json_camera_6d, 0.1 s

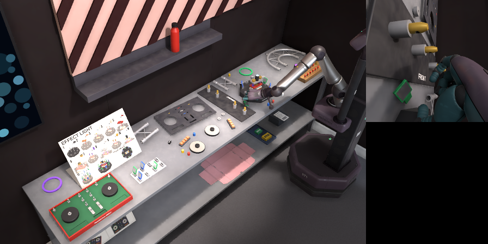R 459 -161 2473, -24 11 97, -97 4 -24, 26, tips 16 18 107, 16 75 107, 7 43 74, -9 40 66, -21 39 59. Base. Camera 1588, -1 -75 -67
{"arm": {"position": [0.459, -0.161, 2.473], "rotation": [0.062, 0.993, -0.099, -0.970, 0.036, -0.242], "gripper": 0.026, "thumb": [0.016, 0.018, 0.107], "index": [0.016, 0.075, 0.107], "middle": [0.007, 0.043, 0.074], "ring": [-0.009, 0.040, 0.066], "little": [-0.021, 0.039, 0.059]}, "base": [0.000, 0.000, 0.000]}

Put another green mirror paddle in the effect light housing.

{"arm": {"position": [0.457, -0.148, 2.480], "rotation": [0.067, 0.993, -0.099, -0.969, 0.041, -0.245], "gripper": 0.026, "thumb": [0.016, 0.018, 0.107], "index": [0.016, 0.075, 0.107], "middle": [0.007, 0.043, 0.074], "ring": [-0.009, 0.040, 0.066], "little": [-0.021, 0.039, 0.059]}, "base": [0.000, 0.000, 0.000]}
